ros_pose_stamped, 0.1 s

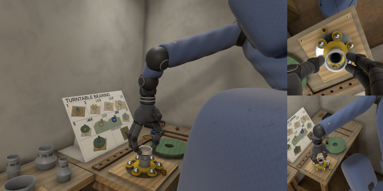R 524 95 101, -1 0 -100, -18 98 0, 50, tips 0 -36 176, 15 36 178, -15 36 178. Base. Camera -158 345 417, 94 -32 -15, -32 -95 4
pose: {position: {x: 0.5245, y: 0.0955, z: 0.1008}, orientation: {x: 0.092, y: -0.996, z: 0.000, w: 0.005}}
gripper: {position: 0.0497}
thumb: {thumb_x: 0.0000, thumb_y: -0.0364, thumb_z: 0.1762}
index: {index_x: 0.0152, index_y: 0.0355, index_z: 0.1779}
middle: {middle_x: -0.0152, middle_y: 0.0361, middle_z: 0.1779}
base: {forward: 0.0000, left: 0.0000, turn_left: 0.000}

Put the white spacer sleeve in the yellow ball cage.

pose: {position: {x: 0.5241, y: 0.0960, z: 0.0974}, orientation: {x: 0.092, y: -0.996, z: 0.000, w: 0.005}}
gripper: {position: 0.0353}
thumb: {thumb_x: 0.0000, thumb_y: -0.0268, thumb_z: 0.1736}
index: {index_x: 0.0152, index_y: 0.0286, index_z: 0.1771}
middle: {middle_x: -0.0152, middle_y: 0.0282, middle_z: 0.1765}
